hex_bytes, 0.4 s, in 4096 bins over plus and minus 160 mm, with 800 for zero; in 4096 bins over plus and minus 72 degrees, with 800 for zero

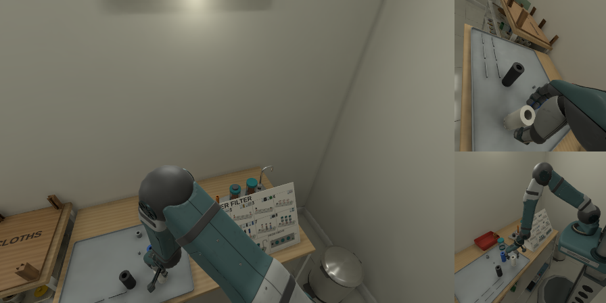R -265 848 329, 7 100 -5, -83 9 56, 53, tips 15 13 124, 21 81 126, 4 81 125. Base. Camera 940, 0 62 78, 100 0 0

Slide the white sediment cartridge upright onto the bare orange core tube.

80280D86E80080080072B800800800800800800800800800800800800
